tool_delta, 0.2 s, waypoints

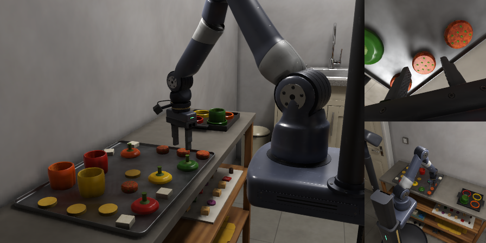R -12 416 1143, 0 100 0, -64 0 76, 57. Base. Camera 461, -1 28 96, 100 3 0

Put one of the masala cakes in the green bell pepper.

R497497514 B500500500
